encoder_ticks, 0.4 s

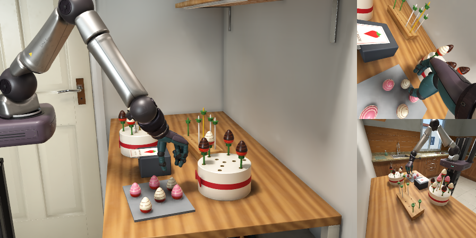R joints 37 49 -2 95 64 40 -120, 521 -221 96, 0 0 -100, 87 50 0, 45, tips 15 16 124, 23 77 125, 6 77 125, -10 41 66, -22 40 59. Torso joints 780. Base. Camera 289 -1302 550, 22 94 -26, 97 -24 -3
2471,2602,2030,3132,2776,2503,678,45,15,16,124,23,77,125,6,77,125,-10,41,66,-22,40,59,780,0,0,2048

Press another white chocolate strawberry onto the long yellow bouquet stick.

2480,2634,2039,3129,2798,2485,639,45,15,16,124,23,77,125,6,77,125,-10,41,66,-21,40,58,780,0,0,2048
